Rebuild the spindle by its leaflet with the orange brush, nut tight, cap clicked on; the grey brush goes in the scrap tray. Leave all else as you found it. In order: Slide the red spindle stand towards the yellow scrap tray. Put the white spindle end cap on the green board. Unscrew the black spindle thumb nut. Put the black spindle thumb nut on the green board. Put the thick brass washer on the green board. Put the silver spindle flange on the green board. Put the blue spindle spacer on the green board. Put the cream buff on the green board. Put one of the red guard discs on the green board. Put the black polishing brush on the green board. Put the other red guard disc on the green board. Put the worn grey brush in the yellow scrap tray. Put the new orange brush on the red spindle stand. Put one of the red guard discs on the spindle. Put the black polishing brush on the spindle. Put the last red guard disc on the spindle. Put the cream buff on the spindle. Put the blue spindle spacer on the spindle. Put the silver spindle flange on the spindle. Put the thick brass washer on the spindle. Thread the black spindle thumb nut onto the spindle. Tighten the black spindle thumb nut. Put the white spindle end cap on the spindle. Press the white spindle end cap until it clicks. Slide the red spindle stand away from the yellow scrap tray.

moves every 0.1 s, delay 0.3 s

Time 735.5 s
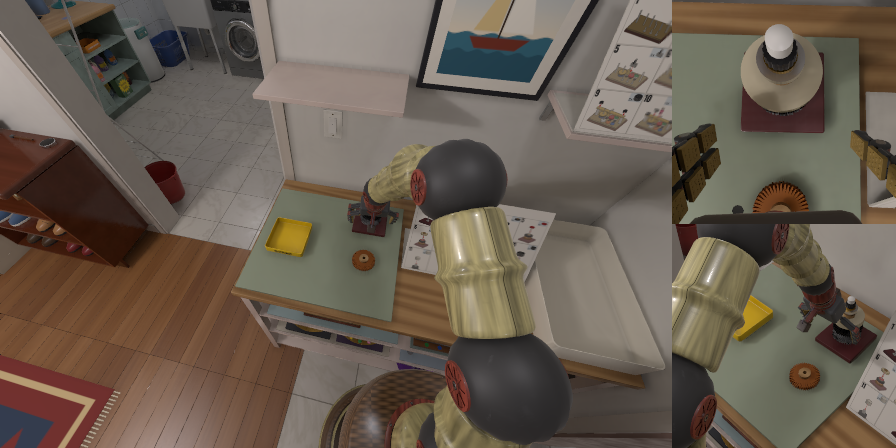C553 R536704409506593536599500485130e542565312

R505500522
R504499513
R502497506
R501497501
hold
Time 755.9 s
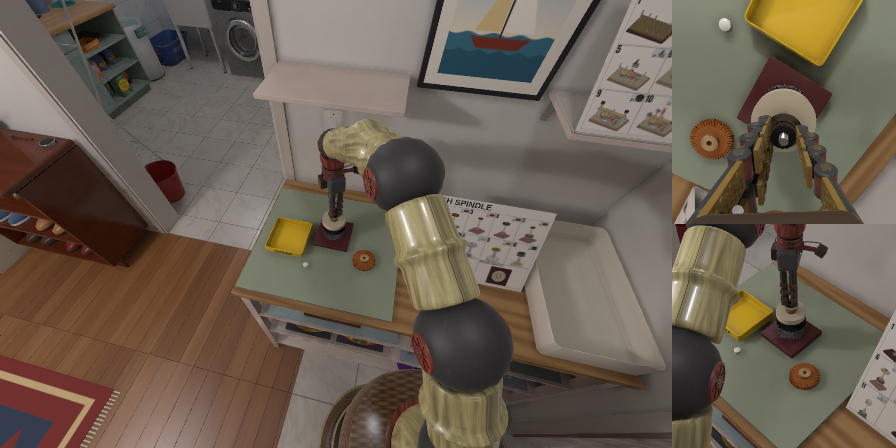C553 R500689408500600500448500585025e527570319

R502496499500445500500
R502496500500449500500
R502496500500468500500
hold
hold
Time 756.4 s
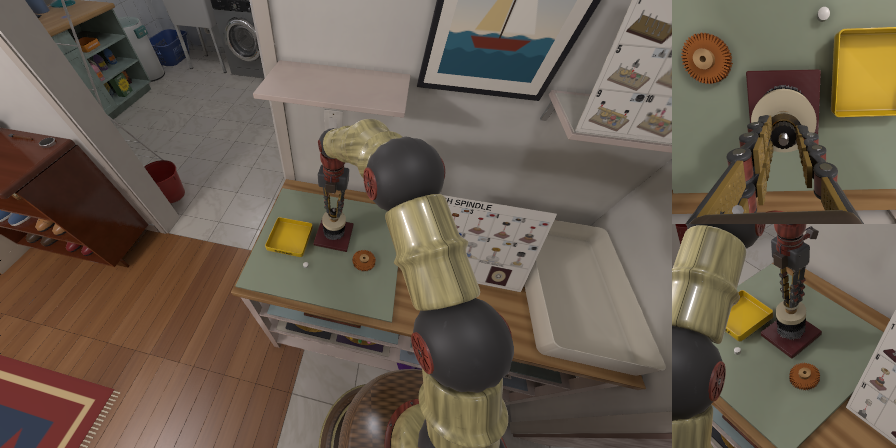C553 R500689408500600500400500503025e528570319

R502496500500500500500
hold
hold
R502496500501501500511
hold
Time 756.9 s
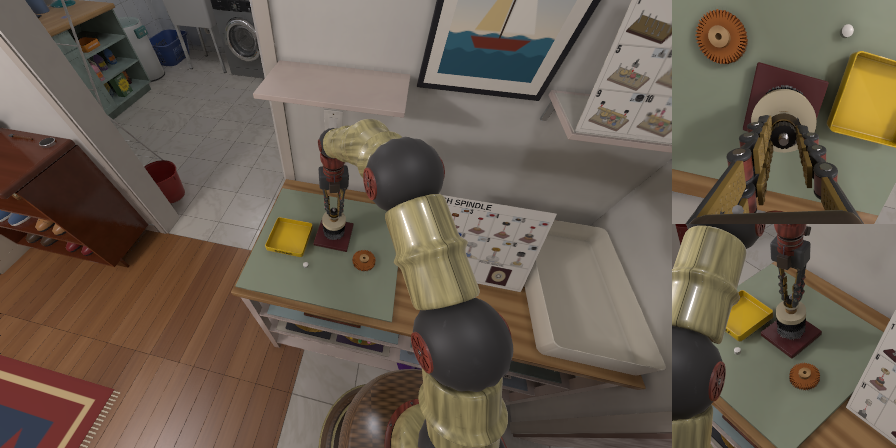C553 R500689408500600499400500492025e528570319

hold
hold
hold
hold
R500499498500504500500
R500499498500522500500
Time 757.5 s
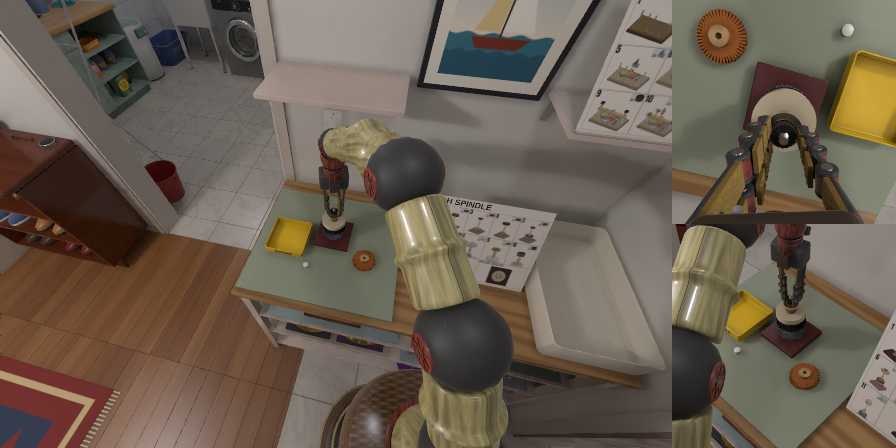C553 R500689408500600500400500492032e528569319

R500498498500541500500
R501498499500550500500
R501498499500552500500
R501499499500553500500
R501498499500553500500
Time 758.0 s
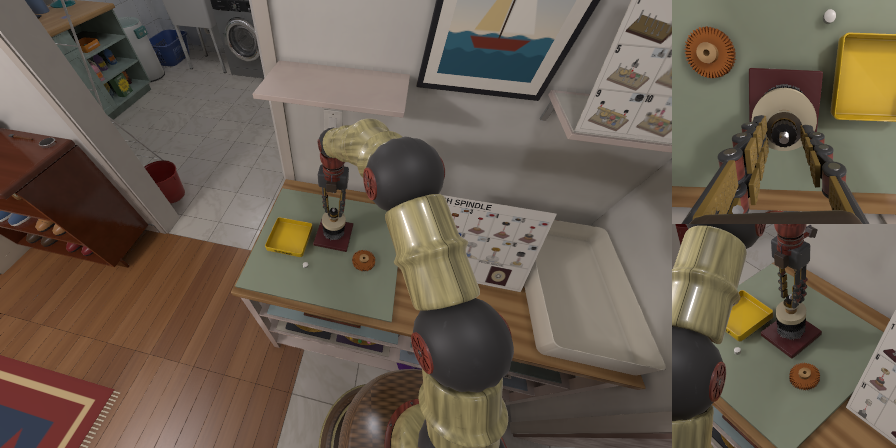C553 R500689408500600500405500533037e527570319

R501498498500552500500
R501498498501552500500
R501498499501553499500
R501498499500553500500
R501499499500552500500
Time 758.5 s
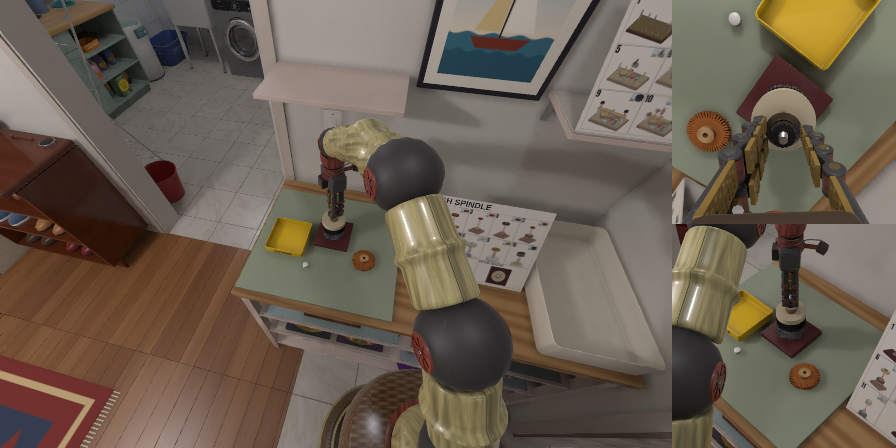C553 R500689408500600500474500597037e527569319

R502499499500552500500
R501498499500553500500
R501498498500553500500
R501498498500552500500
R501498499501552500500
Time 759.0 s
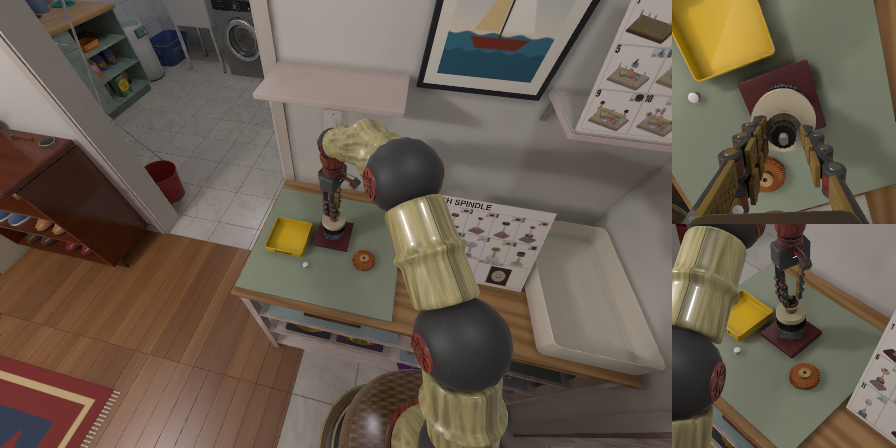C553 R500689408500600500566500575037e527570319

R501498499501553500500
R501499498500553500500
R501499498500552500500
R501498499500552500500
R501498499500552500500
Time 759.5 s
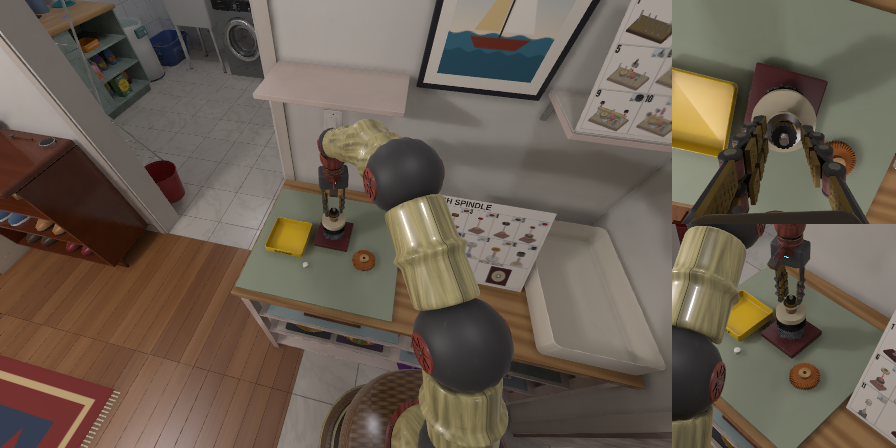C553 R500689408500600500599500487037e527570319

R501498499501553500500
R501498499501553500500
R501498498500552500500
R501499498500552500500
R501499499501553500500
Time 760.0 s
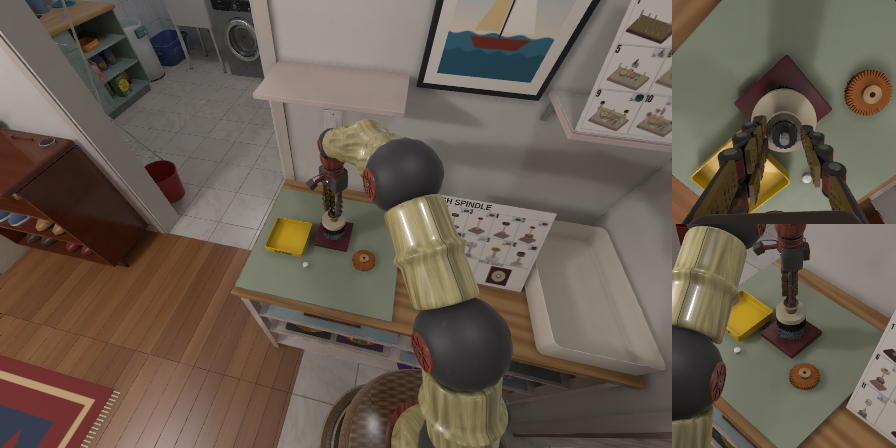C553 R500689408500600500545500410037e527570319

R501498499501553500500
R501498499500552500500
R501498499500552500500
R501498499501549500500
R501498499501531500500
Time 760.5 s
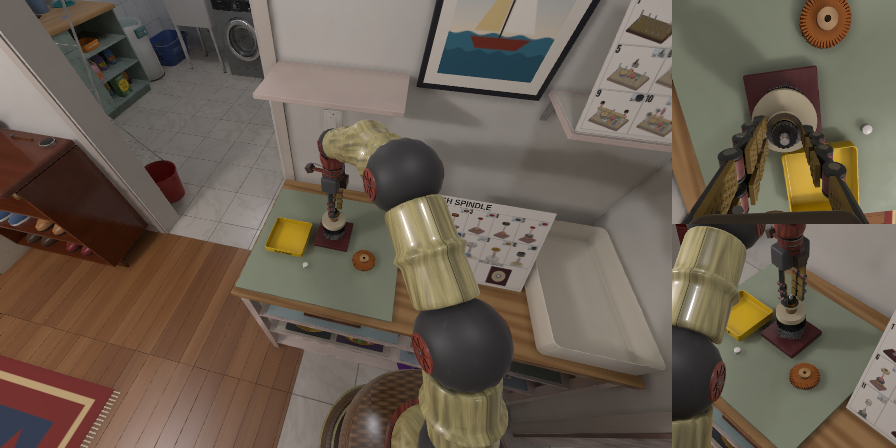C553 R500689408500600500451500413037e527570319

R501498498500511500500
hold
hold
R501498499500500500482
hold
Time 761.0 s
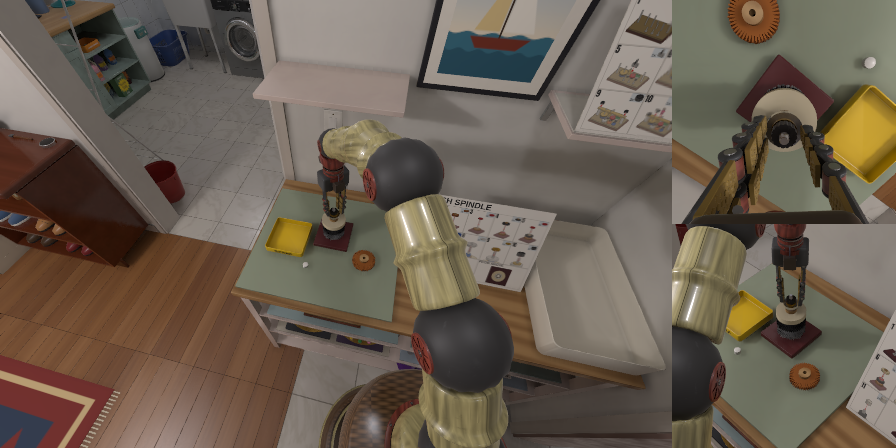C553 R500689408500600500412500453037e527570319

hold
hold
hold
hold
hold
hold
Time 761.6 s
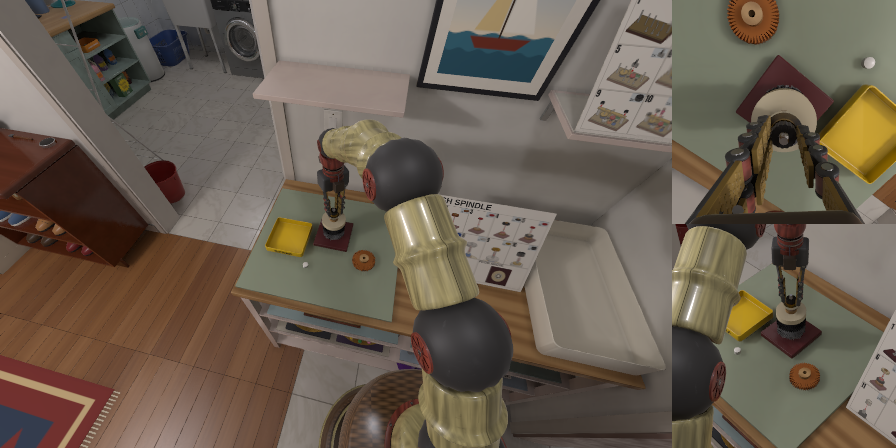C553 R500689408500600500412500453026e527570319

R502498499500496500500
R502498499500478500500
R502498499500459500500
R502498499500449500500
R502497499500447501500
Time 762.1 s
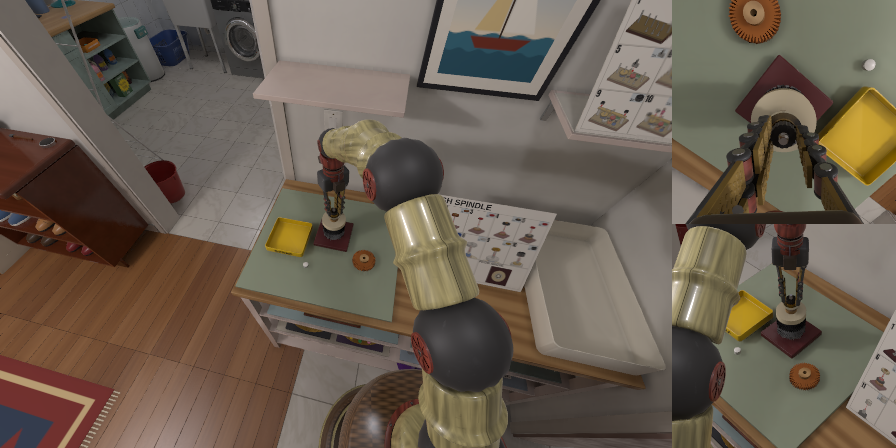C553 R500689408500600500419500442026e527570319

R502497499500447501500
R502497499500447500500
R502497500500446500500
R502497500500446500500
R502497500500447500500
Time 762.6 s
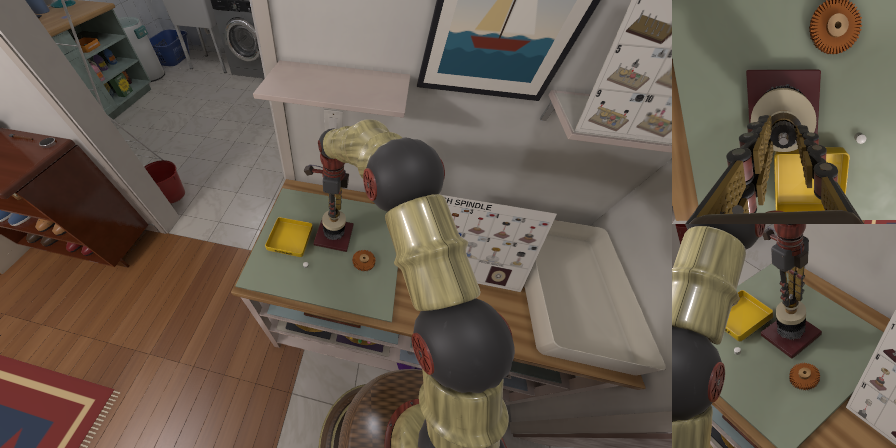C553 R500689408500600500500500400026e528570319

R501497500500447500500
R501497500500447500500
R501497500500447500500
R501497500500447500500
R501496500500446500500
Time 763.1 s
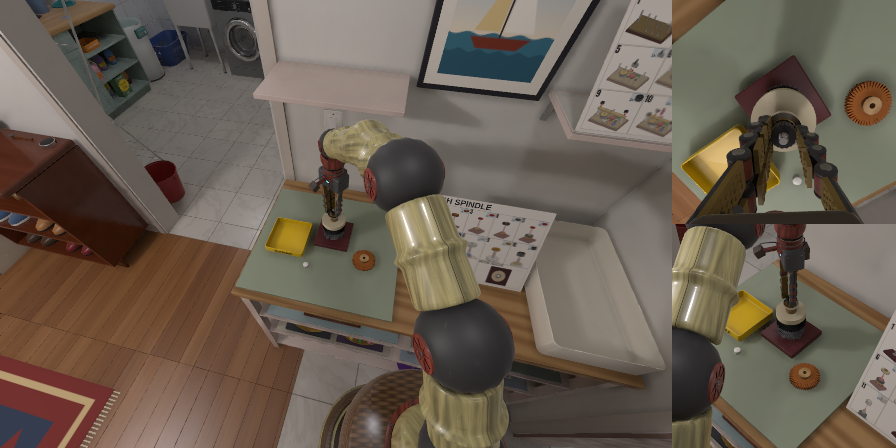C553 R500689408500600500583500445026e527570319

R501496500500446500500
R501496500500447500500
R501496500500447500500
R501496499500447500500
R501496499500447500500
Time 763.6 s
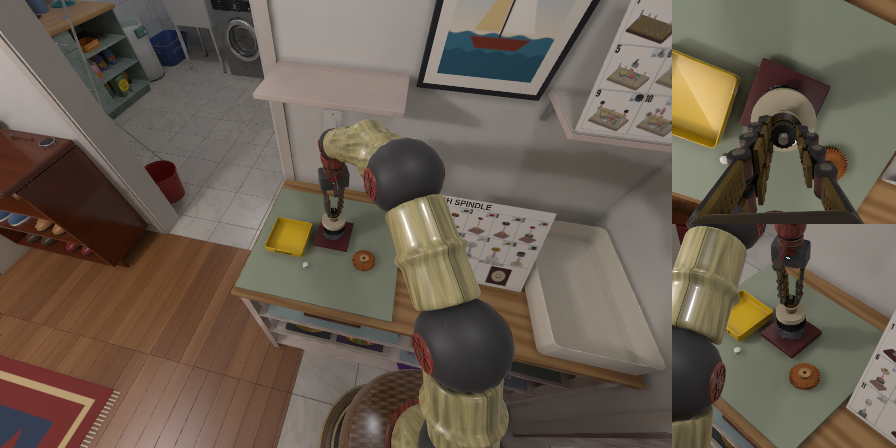C553 R500689408500600500592500539026e527570319

R501496499500447500500
R501496499500447500500
R501496499500448500500
R501496499500448500500
R501495499500447500500
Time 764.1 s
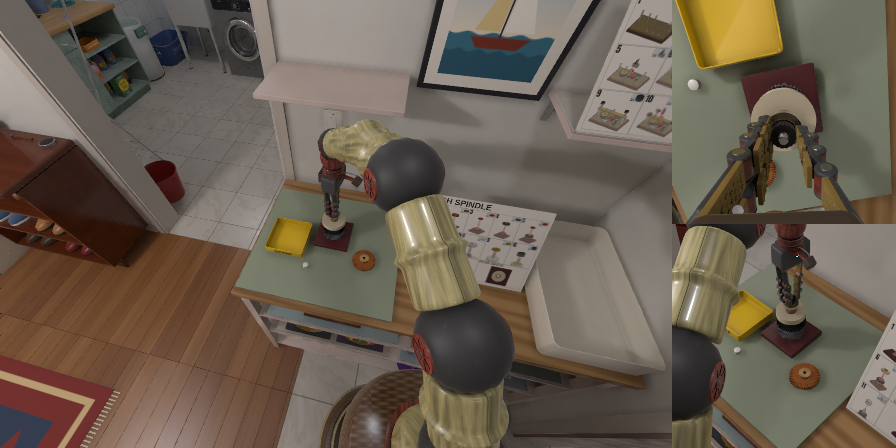C553 R500689408500600500518500598026e527570319

R501495499499447500500
R501495499499447500500
R501495499500447500500
R501495499500448500500
R501495499500448500500
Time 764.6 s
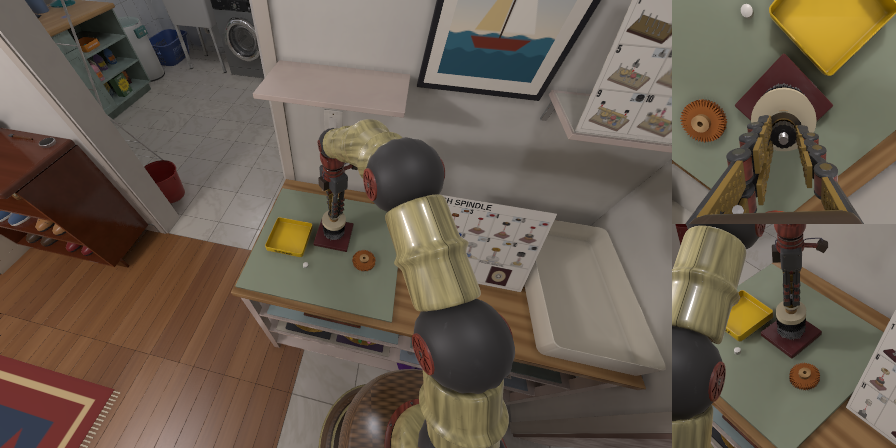C553 R500689408500600500429500570026e527570319

R501495499500451500500
R502495499500469500500
R502495499500488500500
hold
hold
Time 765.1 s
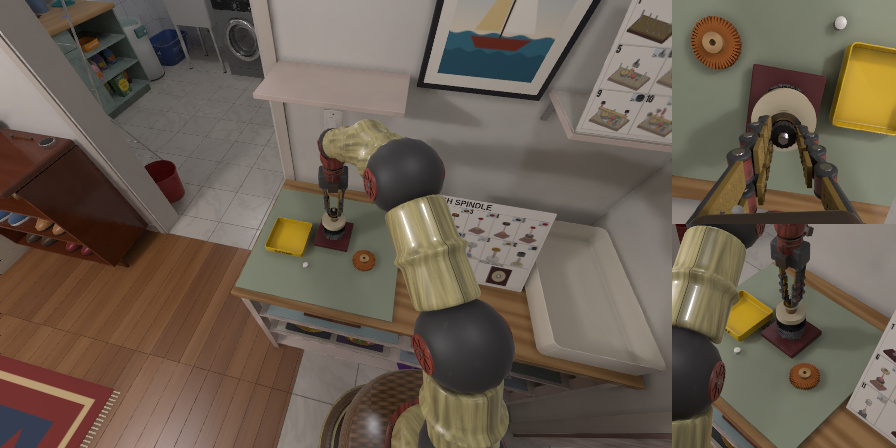C553 R500689408500600500400500493026e528570318

R502495499500501500511
hold
hold
hold
hold
R500501498
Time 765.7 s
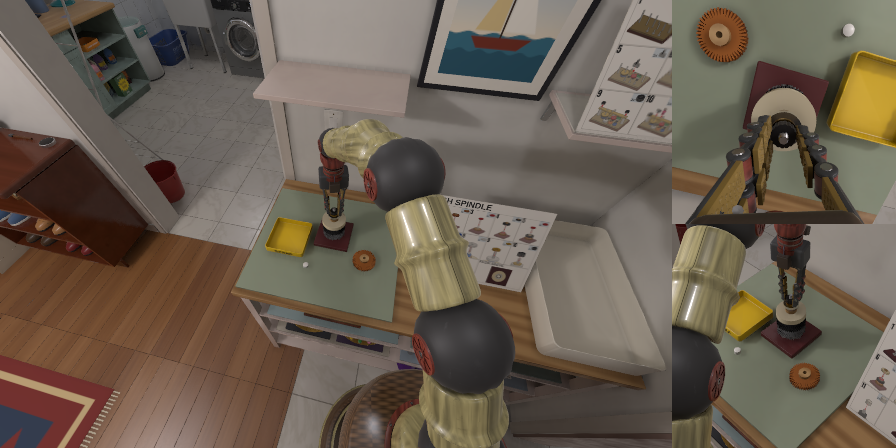C553 R500688408500600501400500491031e528569318

R500500499500504500500
R501499498500522500500
R501498498500541500500
R501498498500550500500
R501498499500552500500
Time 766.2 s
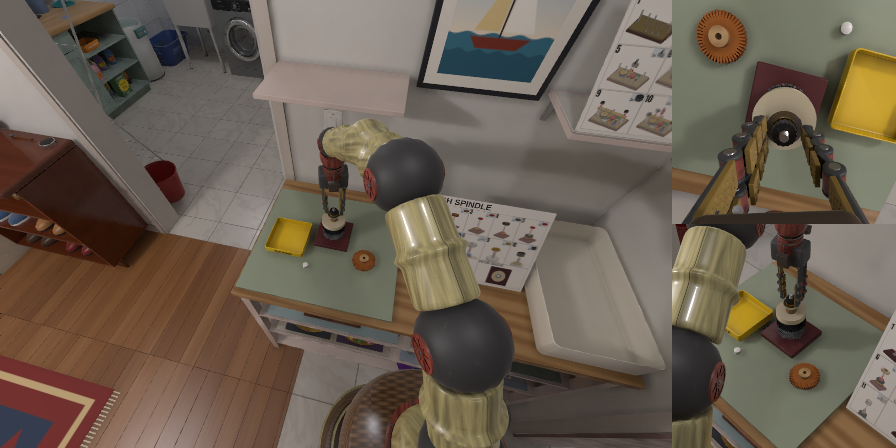C553 R500688408500600500400500505037e527570319

R501499499501553500500
R501498499501553500500
R501498498500553500500
R501498499500552500500
R501499499500552500500
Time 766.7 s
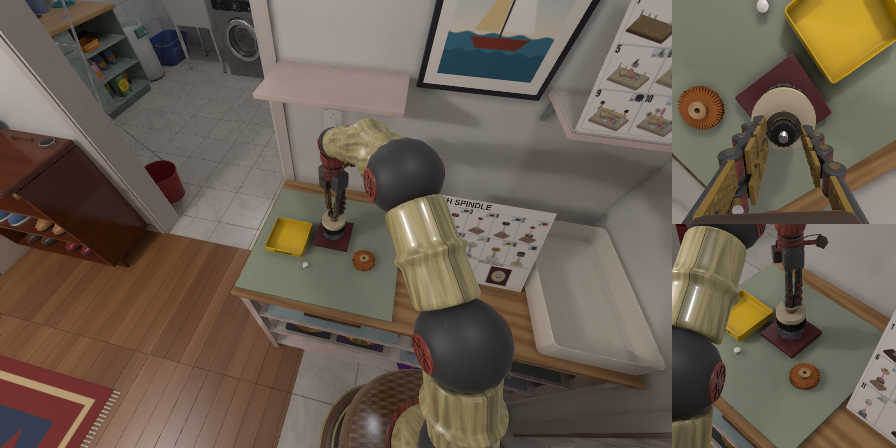C553 R500688408500600500447500585037e527570319

R501498499500553500500
R501498498500553500500
R501498499501552500500
R501498499501552500500
R501498498500553500500
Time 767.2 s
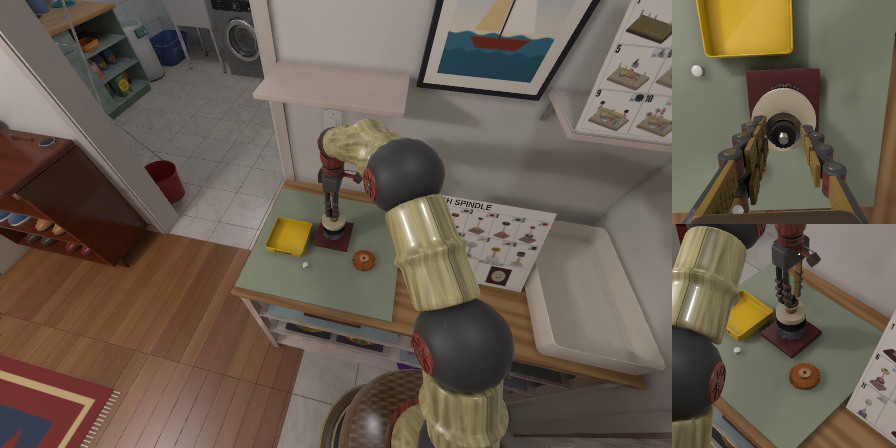C553 R500689408500600500541500591037e527570319

R501499498500553500500
R501499499500552500500
R501498499500552500500
R502498499500553500500
R501498499500553500500
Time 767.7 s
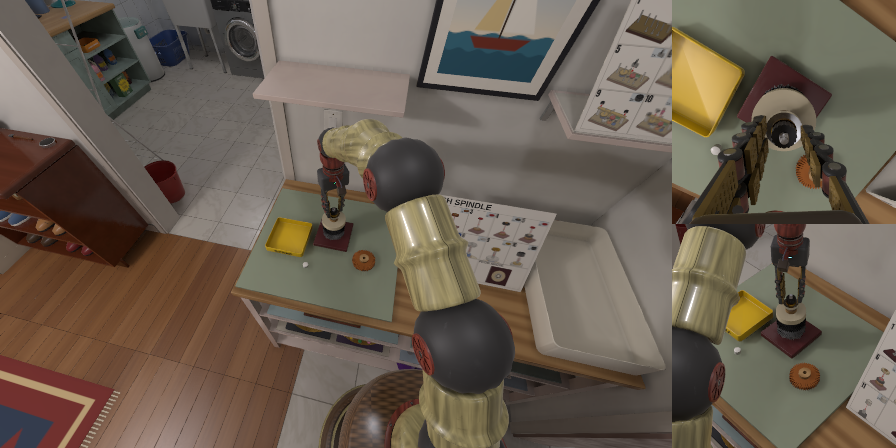C553 R500689408500600500599500517037e527570319

R501498499501552500500
R501498499501552500500
R501498498500553500500
R501498498500553500500
R501498499501552500500
